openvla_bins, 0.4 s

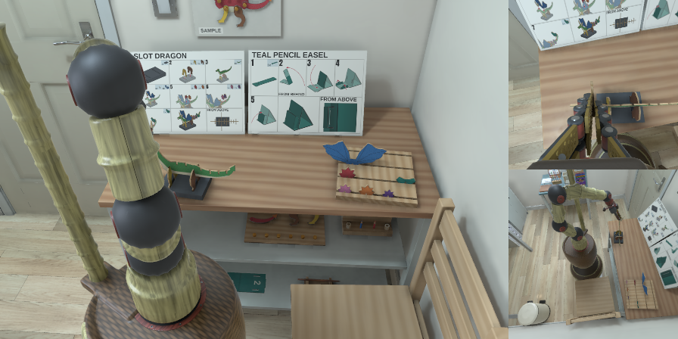R -318 -109 1278, 14 37 92, 97 12 -20, 2. Base. Camera 1691, -4 -76 -65

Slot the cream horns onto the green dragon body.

126 136 135 128 128 128 0 128 128 128
